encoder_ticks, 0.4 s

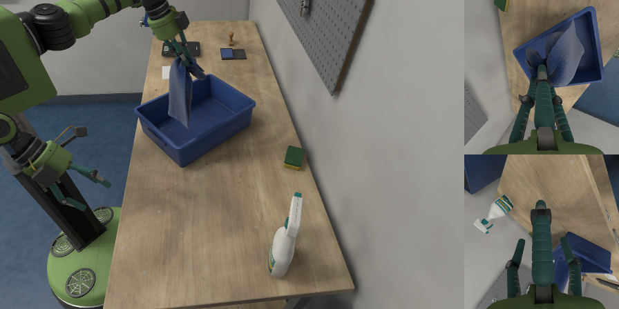R joints 83 28 -92 129 -131 75 -21, 432 26 1126, 47 34 -81, -65 -48 -58, 80. L joints 81 99 -54 131 88 -106 22, 328 447 1256, 24 27 -93, -9 -95 -30, 15. Torso joints 892. Camera 919 -80 1690, -41 54 -74, 78 63 3
2998,2371,1003,3513,563,2905,1805,80,2972,3179,1430,3544,3045,846,2295,15,892

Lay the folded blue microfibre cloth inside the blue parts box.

2998,2370,1003,3512,562,2905,1805,80,2975,3258,1424,3563,3060,875,2276,8,892
